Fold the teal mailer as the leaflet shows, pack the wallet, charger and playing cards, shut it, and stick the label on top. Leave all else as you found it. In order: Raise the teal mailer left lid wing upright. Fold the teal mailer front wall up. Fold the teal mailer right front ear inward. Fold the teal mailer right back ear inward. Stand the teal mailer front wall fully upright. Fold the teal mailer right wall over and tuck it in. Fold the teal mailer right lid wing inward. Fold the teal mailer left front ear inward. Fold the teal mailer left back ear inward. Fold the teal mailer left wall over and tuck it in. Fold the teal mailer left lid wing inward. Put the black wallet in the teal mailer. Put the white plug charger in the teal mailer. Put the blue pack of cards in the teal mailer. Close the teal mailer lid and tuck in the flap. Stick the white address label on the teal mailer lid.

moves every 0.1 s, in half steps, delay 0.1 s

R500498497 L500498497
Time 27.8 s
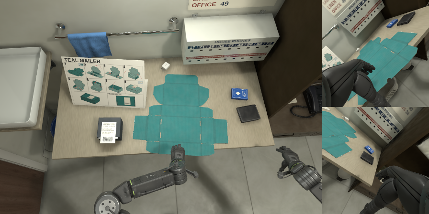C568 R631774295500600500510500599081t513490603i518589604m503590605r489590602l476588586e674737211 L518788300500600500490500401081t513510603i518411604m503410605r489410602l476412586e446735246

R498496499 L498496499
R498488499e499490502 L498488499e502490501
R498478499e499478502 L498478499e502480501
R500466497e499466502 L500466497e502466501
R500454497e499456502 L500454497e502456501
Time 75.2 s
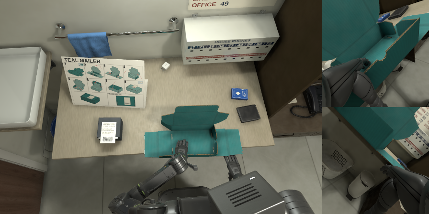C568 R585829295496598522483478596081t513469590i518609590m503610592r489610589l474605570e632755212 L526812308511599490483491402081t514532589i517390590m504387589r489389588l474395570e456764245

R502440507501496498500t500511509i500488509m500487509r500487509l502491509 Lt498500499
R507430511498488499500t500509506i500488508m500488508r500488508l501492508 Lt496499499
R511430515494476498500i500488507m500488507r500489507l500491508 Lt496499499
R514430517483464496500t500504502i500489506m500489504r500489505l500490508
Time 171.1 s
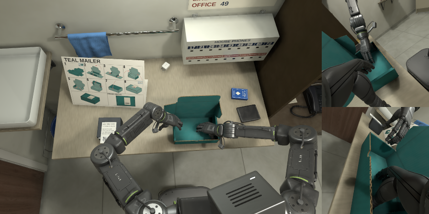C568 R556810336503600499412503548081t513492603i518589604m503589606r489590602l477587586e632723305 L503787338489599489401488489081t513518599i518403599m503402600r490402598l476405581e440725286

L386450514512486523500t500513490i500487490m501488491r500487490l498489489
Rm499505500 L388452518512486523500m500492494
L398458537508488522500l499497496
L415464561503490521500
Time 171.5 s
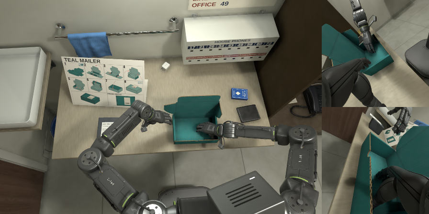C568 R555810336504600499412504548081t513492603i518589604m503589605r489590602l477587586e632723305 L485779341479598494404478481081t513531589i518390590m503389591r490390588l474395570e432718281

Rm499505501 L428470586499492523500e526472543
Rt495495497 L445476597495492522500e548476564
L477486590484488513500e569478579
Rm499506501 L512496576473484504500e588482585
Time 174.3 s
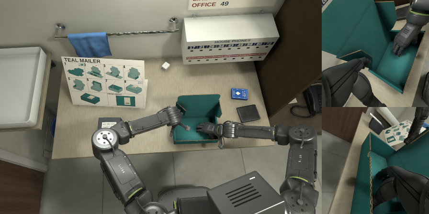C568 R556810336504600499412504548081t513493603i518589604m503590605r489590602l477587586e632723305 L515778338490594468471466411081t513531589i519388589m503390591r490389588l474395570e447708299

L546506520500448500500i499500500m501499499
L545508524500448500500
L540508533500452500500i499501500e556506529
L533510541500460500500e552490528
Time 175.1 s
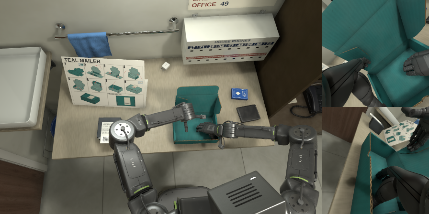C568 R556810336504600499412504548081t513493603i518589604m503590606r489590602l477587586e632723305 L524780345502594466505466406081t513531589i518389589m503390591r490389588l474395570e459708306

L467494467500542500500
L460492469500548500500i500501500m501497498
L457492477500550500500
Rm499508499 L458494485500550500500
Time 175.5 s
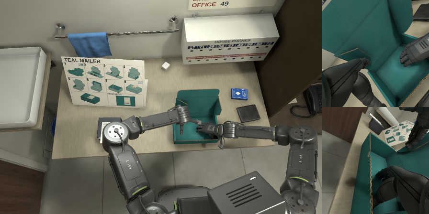C568 R556810336503600499412503548081t513493603i518589604m503590606r489590602l477587586e632723305 L519779340495594467486466407081t513531589i518390590m504389591r490389588l474395570e452706302

L457494490500550500500
L455496491500548500500m500498499
L455496491500548500500
L455496491497548500500
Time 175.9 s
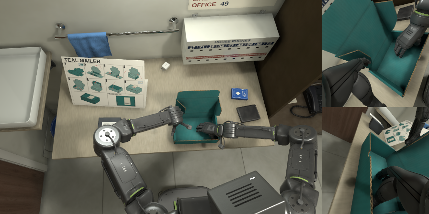C568 R556810336504600499412504548081t513493603i518589604m503590605r489590602l477587586e632723305 L511778338485594470460467415081t513531589i518390590m504388590r490389588l474395570e446705298

Rm499507499 L447494495499550502500
L439490495499550502500
L430488496500548500500m499500500
L424486497500548500500m499501500
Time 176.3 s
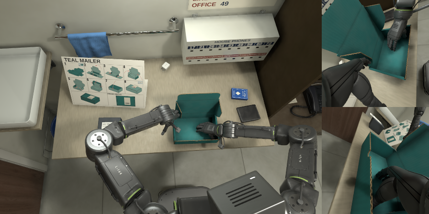C568 R556810336504600499412504548081t513493603i518589604m503590604r489590602l477587586e632723305 L503777338478594474442466426081t513531589i518390590m504387590r490389588l474395570e440703294

L423488498500548500500
Rm499507501 L426488498500546500500m500501501
L446492499500534500500
L469494500
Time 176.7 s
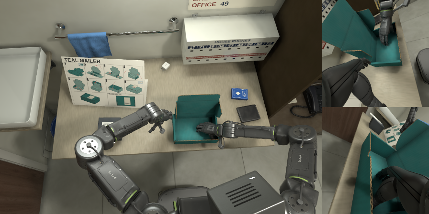C568 R556810336504600499412504548081t513493603i518589604m503590605r489590602l477587586e632723305 L492775338473594480426466442081t513531589i518390590m503389591r490389588l474395570e433702287

L486498501
Rm500508501
hold
hold
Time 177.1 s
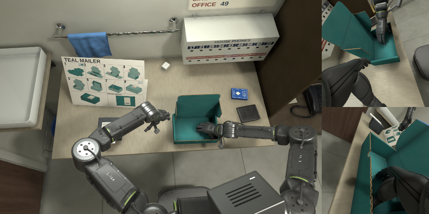C568 R556810336504600499412504548081t513493603i518589604m504590606r489590602l477587586e632723305 L490774338472594481424466445081t513531589i518390590m503389591r490389588l474395570e432701287

R489488501494502492500t496492495i500502499m499510498r500503499l500503498 L513498475500486500500t500498502i500502502m500504502r500503502l501503504
R475454505494506492500t496486492i500508496m499517494r500508496l500507495 L527496447501472498500t500492507i500508507m500509507r500508507l502507508
R471414507t497479488i500513492m499520490r500511493l500512491 L536494423504460495500t500489509i500512509m500512509r500512509l502511510
R480382499497504495500t504482491i500516489m500514487r500516489l498514488e510430519 L545492415505458494500t500490507i500513509m500512509r500512508l501511509
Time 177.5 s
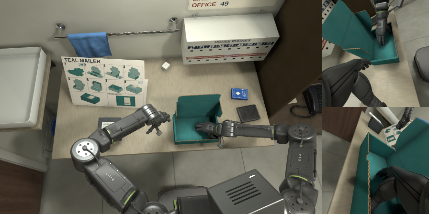C568 R553806337506600497413507549081t510480596i518597600m503605600r489597598l477592583e631721307 L493774333475594478430467437081t513524595i518397596m503397597r490397594l476402578e430701284

R504376483495510493500t507487493i500513490m501505491l497513487e528426508 L567500433508472491500i500513508m500513508r500513508l500510507e503508503
R524384465493518489500t502494496r500509493e537432497 L592510465509490489500t500496502i500506504m500506503r500505503l500505504e531516534
R541396454490526487500t502498498e544440485 L613520493510504488500t500496502i500506503m500506502r500505503e552526557
R555406450487530484500 L622526511512512486500t500494503m500503501l500501501e565536562
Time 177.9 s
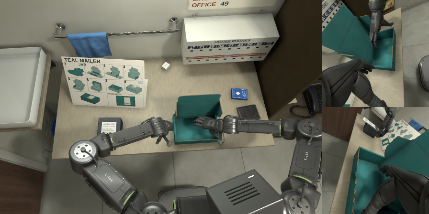C568 R556785332511599493419513557081t515468590i518610590m504610591r489611588l474604571e637710307 L507775325482597481435474429081t513516600i518409604m503409604r490408601l476411585e433703287

R577424458487524484500t498500499 L619532517514514486500i500503501m500501500e566540558
R597442469486516483500 L610538522516518484500t500487503i500510503m500506501
R613458477486506483500 L592554533516524484500t500498501i500499500m500500501
R619466485486502483500 L572572545514530483500i500497499
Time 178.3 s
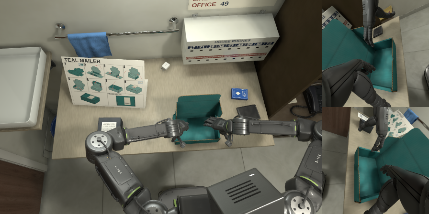C568 R568777328517597486425522563081t513469589i518610590m504610591r489611588l474604571e646702301 L522781329487599488428483433081t513507604i518415606m503413605r490409602l476412585e443709295

R619474498487496484500 L552590547513530485500
R614482517489490485500 L536604541510524488500t500501500
R597494543490482487500 L519614527508516491500
R577504567492476491500e500486500 L508616515e541562501
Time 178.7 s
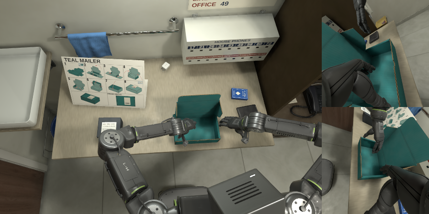C568 R586774330525595481425532558081t512469589i518610590m504610591r489611588l474604571e655698292 L529795335493600494418491443081t513511603i518412605m503410606r490410602l476412586e450718298

R539510590495478493500 L499598504e531552497
R505514600498482496500 L494574498e522538495
R486510579 L493552496e512528495
R484506547 L491540495e509522495
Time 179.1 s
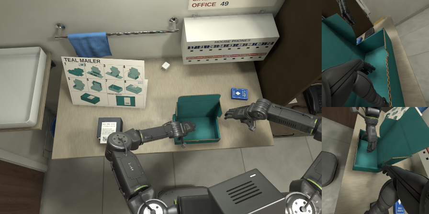C568 R590775344530594481420535549081t512469589i518610590m504610591r489611588l474604571e650698298 L529808336494600496417493444081t513511603i518412605m503410606r490410602l476412586e454725297

L494528495
R493500502
R484504491 Lm500501501
R468510486500502500500
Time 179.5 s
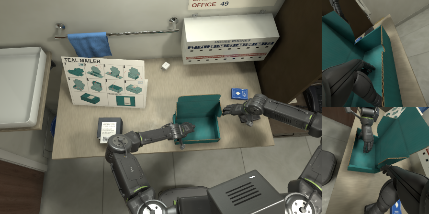C568 R589776345530594482420535549081t512469589i518610590m504610591r489611588l474604571e648698300 L529810336496600498417495444081t513511603i518412605m503409604r490410602l476412586e454727296

R453508481500514500500
R446504481500530500500 Lm500502502
R446502483500542500500
R446502486502548501500
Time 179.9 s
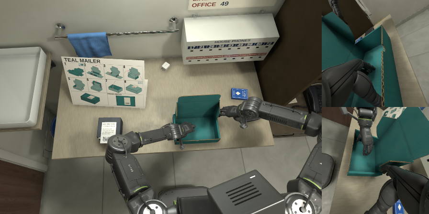C568 R580777342528593478428536560081t512469589i518609590m504610591r489611588l474604571e645699302 L529810336497600498417496444081t513511603i518412605m504410604r490410602l476412586e454727296

R448504490502550501500
R447504492502550501500e465506526 Lm499502503
R450506494500552500500e465504526
R450506497500552500500e463508526
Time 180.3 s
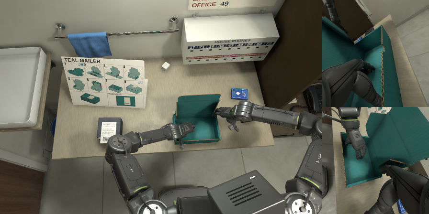C568 R573777341521594472447535577081t512469589i518610590m503610591r489611588l474604571e640700306 L529810336497600498417496444081t513511603i518412605m503410605r490410602l476412586e454727296

R452508501500552500500m500501499e460510526
R452506504500550500500
R452506507500550500500
R453506510500550500500m501502499
